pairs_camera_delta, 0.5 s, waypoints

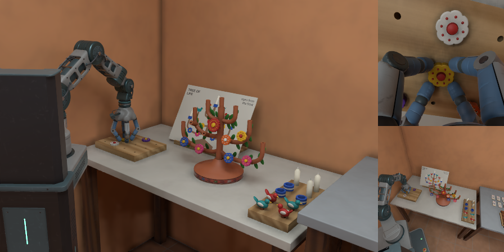R -309 57 2008, -2 95 31, -29 -30 91, 38, tips 0 -29 157, 29 0 158, 0 28 158, -28 0 158. Base. Camera 712, 2 -95 -30

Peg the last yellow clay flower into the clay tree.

position x=+0 y=+2 z=+0 rotation rx=-0.3 ry=+0.0 rz=+0.1 grip=-18 thumb thumb_x=+0 thumb_y=+12 thumb_z=-5 index index_x=-18 index_y=+0 index_z=-9 middle middle_x=+0 middle_y=-19 middle_z=-10 ring ring_x=+19 ring_y=+0 ring_z=-9 | base forward=+0 left=+0 turn_left=+0.0
